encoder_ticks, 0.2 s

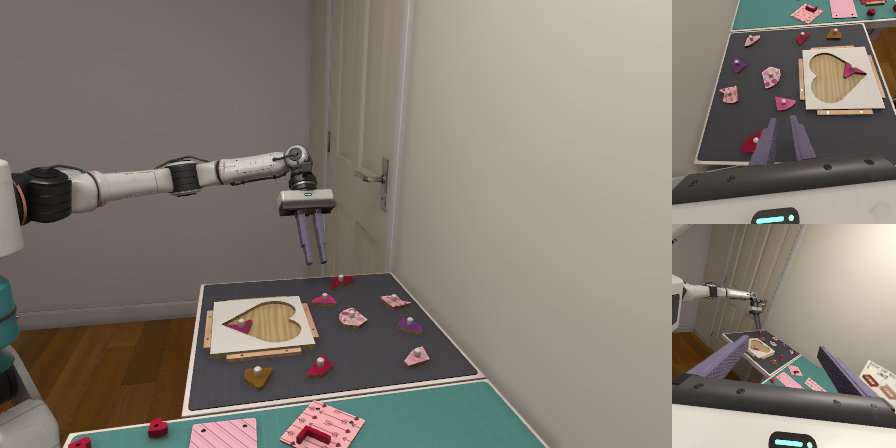R joints 43 31 17 120 -73 87 -27, 403 -157 319, 30 95 -7, 92 -27 27, 128. L joints 76 83 -62 61 -65 84 -61, 485 580 76, 46 -40 -79, -64 -77 1, 24. Torso joints 205. Base. Camera 974 -218 435, -46 84 -28, 87 49 3
2540,2400,2237,3418,1214,3043,1740,128,2911,2997,1347,2746,1307,3007,1353,24,205,0,0,2048

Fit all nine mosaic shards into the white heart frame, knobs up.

2540,2400,2237,3418,1214,3043,1740,128,2909,2990,1354,2674,1272,2980,1377,24,205,0,0,2048
